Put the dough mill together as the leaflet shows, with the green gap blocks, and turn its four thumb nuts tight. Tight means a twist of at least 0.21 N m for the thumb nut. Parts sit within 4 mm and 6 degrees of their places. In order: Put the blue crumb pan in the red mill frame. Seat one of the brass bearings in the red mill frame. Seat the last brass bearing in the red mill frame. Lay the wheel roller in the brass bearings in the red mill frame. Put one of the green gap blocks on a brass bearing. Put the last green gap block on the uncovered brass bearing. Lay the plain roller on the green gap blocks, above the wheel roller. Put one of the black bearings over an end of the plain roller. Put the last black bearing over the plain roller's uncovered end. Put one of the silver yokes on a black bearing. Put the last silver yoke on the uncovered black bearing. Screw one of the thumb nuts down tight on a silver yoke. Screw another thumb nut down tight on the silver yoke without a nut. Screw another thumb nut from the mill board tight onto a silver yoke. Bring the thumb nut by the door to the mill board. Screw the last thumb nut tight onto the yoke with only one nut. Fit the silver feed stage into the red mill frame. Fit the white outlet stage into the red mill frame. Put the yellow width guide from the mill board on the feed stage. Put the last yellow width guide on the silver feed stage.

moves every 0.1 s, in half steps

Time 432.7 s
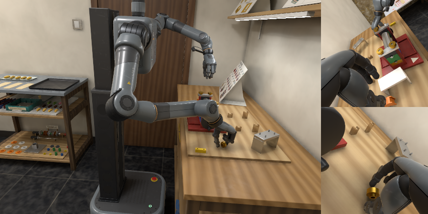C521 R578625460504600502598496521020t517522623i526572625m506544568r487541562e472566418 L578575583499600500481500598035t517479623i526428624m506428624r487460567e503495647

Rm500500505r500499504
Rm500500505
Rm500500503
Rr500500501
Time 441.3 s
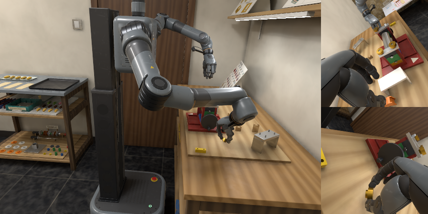C521 R579617459527595517462495592011t516528623i525565625m506545564r486542556e500550409 L578575583499600500481500598035t517479623i526428624m506428624r487460567e503495647

R489494492531502451500
R489494494531502451500
R489496496532504454500e428522503
R491500496532504456500
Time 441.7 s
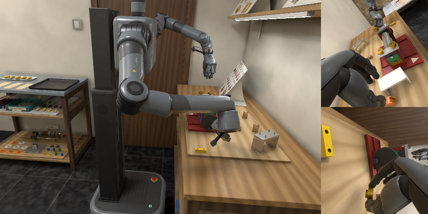C521 R578615459557574535461487591011t516528623i525565625m506545564r486542556e482553408 L578575583499600500481500598035t517479623i526428624m506428624r487460567e503495647

R495504495524504462500
R495510495518504471500
R496520497512504484500
R498528502506502493500
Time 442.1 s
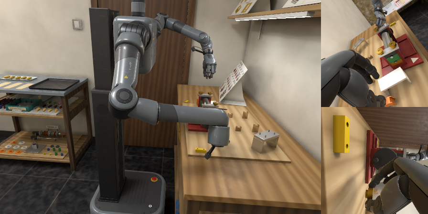C521 R578617458571558541461483590011t516528623i525565625m506545564r486542556e474560412 L578575583499600500481500598035t517479623i526428624m506428624r487460567e503495647

R502520500
hold
R500500500
hold
R498502500
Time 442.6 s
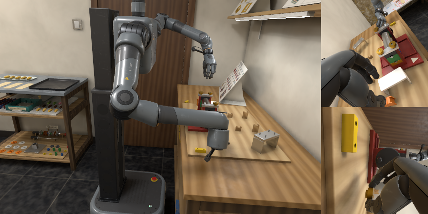C521 R578619459571557542461483590011t516528623i525565625m506545564r486542556e474562414 L578575583499600500481500598035t517479623i526428624m506428624r487460567e503495647

R500510500
R500520502
R500522502
R498520500
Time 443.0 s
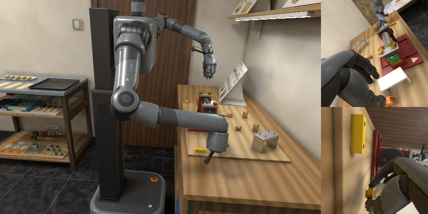C521 R578623459571557541461483590011t516528623i525565625m506545564r486542556e475563415 L578575583499600500481500598035t517479623i526428624m506428624r487460567e503495647

R498514500
R500512500
hold
R500502502t504512497i499488496r500501500
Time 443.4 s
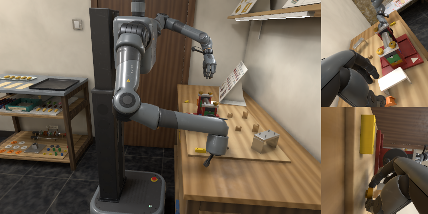C521 R578625459571557542461483590011t516528623i525565625m506545564r486542556e476564416 L578575583499600500481500598035t517479623i526428624m506428624r487460567e503495647

hold
hold
hold
Rt501508498i499492498
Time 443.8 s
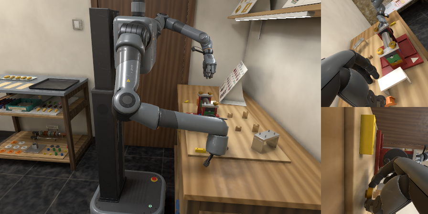C521 R578625459571557541461483590011t518527623i525565625m506545564r486543556e476564416 L578575583499600500481500598035t517479623i526428624m506428624r487460567e503495647

Rt500502500i500498500
Rt500499500i500501500
Rt500499500i500501500
Rt500498500i500502500
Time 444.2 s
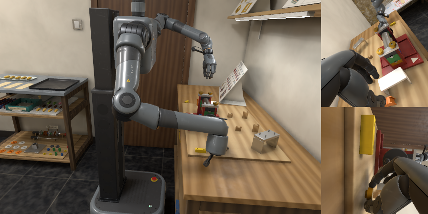C521 R578625459571557541461483590015t517525623i525567625m506545564r486543556e476564416 L578575583499600500481500598035t517479623i526428624m506428624r487460567e503495647

Rt500498500i500502500
Rt500494500i500506500m500499502r500499502
Rt500494500i501506500m500500506r500498506
Rm500500506r500497506
Rm500500506r500498506
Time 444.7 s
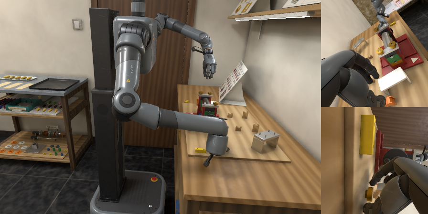C521 R578625459571557541461483590023t517519623i526573625m506545569r487541561e476564416 L578575583499600500481500598035t517479623i526428624m506428624r487460567e503495647

Ri500501500m500500505r500499505
Rt500499500m500499505
hold
hold
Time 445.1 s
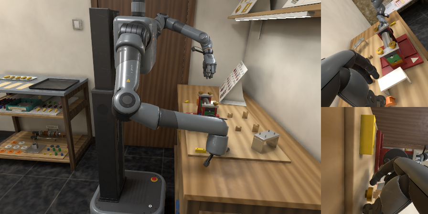C521 R578625459571557541461483590024t517518623i526574625m506544575r487540566e476564416 L578575583499600500481500598035t517479623i526428624m506428624r487460567e503495647

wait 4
R498498498
R495486497
R491474494
R487466493e483480482
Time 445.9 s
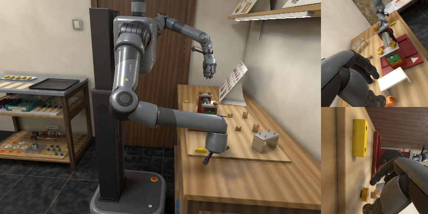C521 R576622458571557541461483590024t517518623i526574625m506544575r487540566e474563415 L578575583499600500481500598035t517479623i526428624m506428624r487460567e503495647

R486462491e482478480
R488466491e483480484
R491472494
R495484497
